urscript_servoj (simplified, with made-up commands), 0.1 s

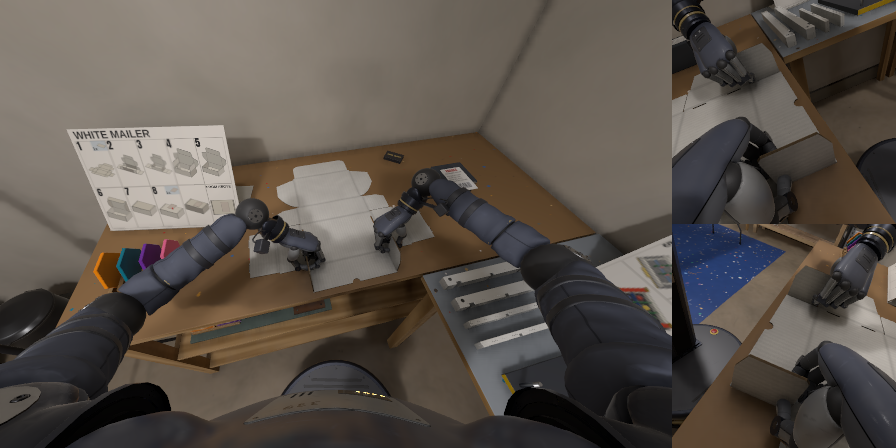R joints 54 32 -63 72 102 -91 -66, 472 -151 12, -33 -9 -94, -26 97 0, 0, tips 18 37 106, 19 51 108, 7 44 65, -9 41 58, -21 40 53. L joints 34 36 -48 101 83 -74 -26, 411 75 14, -33 -9 -94, -25 97 -1, 0, tips 18 -37 106, 19 -51 108, 7 -44 65, -9 -40 58, -21 -40 53. Torso joints 701. Base. Head 1 52. Camera 126 1 586, 62 1 -79, 1 -100 0
right: servoj([0.9505, 0.5651, -1.1027, 1.2530, 1.7716, -1.5877, -1.1479])
right: rq_move(255)
right: set_thumb([0.018, 0.037, 0.106])
right: set_index([0.019, 0.051, 0.108])
right: set_middle([0.007, 0.044, 0.065])
right: set_ring([-0.009, 0.041, 0.058])
right: set_little([-0.021, 0.040, 0.053])
left: servoj([0.5933, 0.6290, -0.8398, 1.7682, 1.4428, -1.2877, -0.4500])
left: rq_move(255)
left: set_thumb([0.018, -0.037, 0.106])
left: set_index([0.019, -0.051, 0.108])
left: set_middle([0.007, -0.044, 0.065])
left: set_ring([-0.009, -0.040, 0.058])
left: set_little([-0.021, -0.040, 0.053])
set_torso([0.701])
set_base([0.000, 0.000, 0.0000])
set_head([0.0101, 0.9058])

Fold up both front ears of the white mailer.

right: servoj([0.9080, 0.6193, -1.0848, 1.3627, 1.7699, -1.5257, -1.0524])
right: rq_move(254)
right: set_thumb([0.019, 0.045, 0.102])
right: set_index([0.021, 0.042, 0.102])
right: set_middle([0.007, 0.044, 0.063])
right: set_ring([-0.010, 0.042, 0.057])
right: set_little([-0.021, 0.041, 0.051])
left: servoj([0.6210, 0.6229, -0.8467, 1.7262, 1.4810, -1.3374, -0.5295])
left: set_thumb([0.019, -0.045, 0.102])
left: set_index([0.021, -0.042, 0.102])
left: set_middle([0.007, -0.045, 0.063])
left: set_ring([-0.010, -0.041, 0.057])
left: set_little([-0.021, -0.041, 0.052])
set_base([0.000, 0.000, 0.0005])
